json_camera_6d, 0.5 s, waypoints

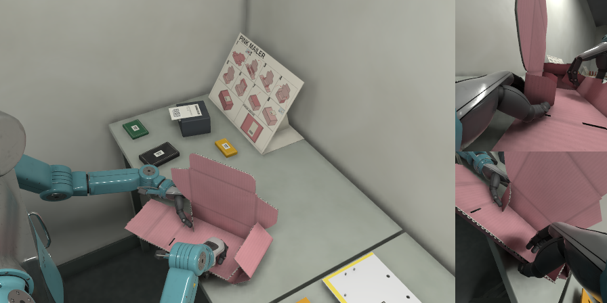R -43 309 1147, 2 72 69, 51 -60 61, 36, tips 16 20 124, 21 70 125, 4 72 125. L -93 215 1313, 39 90 -22, -89 42 16, 41, tips 36 -28 122, 19 -89 125, 4 -79 125. Base. Camera 1037, 0 -75 -66
{"right": {"position": [-0.043, 0.309, 1.147], "rotation": [-0.858, -0.345, 0.380, 0.513, -0.603, 0.611], "gripper": 0.036, "thumb": [0.016, 0.020, 0.124], "index": [0.021, 0.070, 0.125], "middle": [0.004, 0.072, 0.125]}, "left": {"position": [-0.093, 0.215, 1.313], "rotation": [-0.243, -0.136, -0.960, -0.890, 0.425, 0.165], "gripper": 0.041, "thumb": [0.036, -0.028, 0.122], "index": [0.019, -0.089, 0.125], "middle": [0.004, -0.079, 0.125]}, "base": [0.000, 0.000, 0.000]}

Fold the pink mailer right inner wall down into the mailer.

{"right": {"position": [-0.035, 0.313, 1.152], "rotation": [-0.877, -0.323, 0.354, 0.480, -0.581, 0.657], "gripper": 0.031, "thumb": [0.015, 0.018, 0.124], "index": [0.021, 0.063, 0.125], "middle": [0.004, 0.063, 0.125]}, "left": {"position": [-0.098, 0.229, 1.321], "rotation": [-0.253, -0.110, -0.961, -0.892, 0.410, 0.188], "gripper": 0.051, "thumb": [0.015, -0.013, 0.125], "index": [0.021, -0.080, 0.126], "middle": [0.004, -0.077, 0.125]}, "base": [0.000, 0.000, 0.001]}
